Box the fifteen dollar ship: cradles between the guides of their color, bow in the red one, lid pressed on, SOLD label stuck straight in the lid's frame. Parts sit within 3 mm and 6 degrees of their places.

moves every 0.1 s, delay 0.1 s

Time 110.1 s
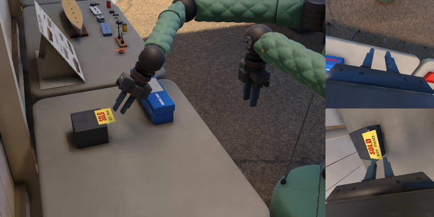C534 R457681525446582481578557526020e522632657 L567665513500600500532500405032e633611406

hold
hold
hold
hold
hold
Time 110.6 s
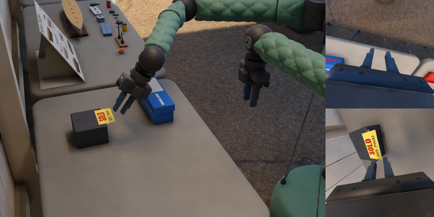C534 R457681525446582481578557526020e522632657 L567665513500600500532500405032e633611406

hold
R496505498
R491512497
R490515496501500500500
R491512496
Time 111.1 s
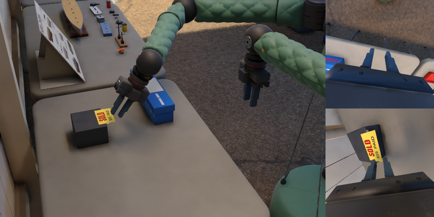C534 R454686524446582482578557526020e522634654 L566665513500600500532500405032e633611406

R495507497
R497502499
R498497499
R498494498
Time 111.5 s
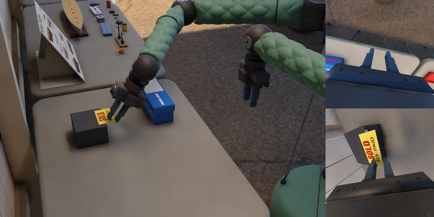C534 R451688523446582482578557526020e521635653 L567665513500600500532500405032e633611406

R498494498
R498495499
hold
hold
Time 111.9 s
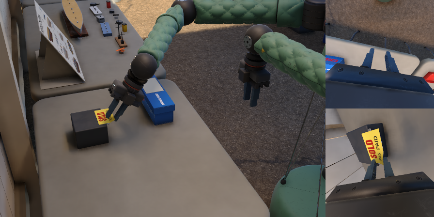C534 R451687523446582482578557526021e521635652 L567665513500600500532500405032e633611406

R500499499500500501479
hold
hold
R499501500500500500500
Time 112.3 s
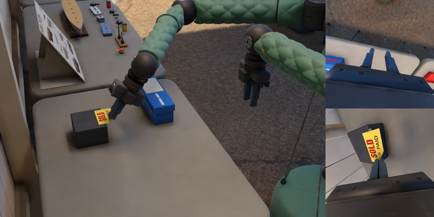C534 R451686523446582482578557526000e521635652 L567665513500600500532500405032e633611406

hold
hold
hold
R499499500495500499500
R500498502490500497500
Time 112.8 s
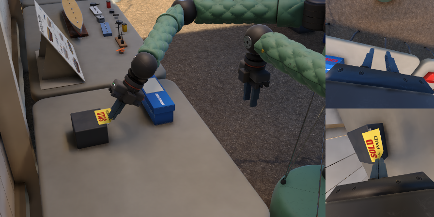C534 R451686523446582481578557526000e522635654 L567665513500600500532500405032e633611406

R500497503487500496500
R500497503488500496500e504506512
R500496502492500498500
R501495501
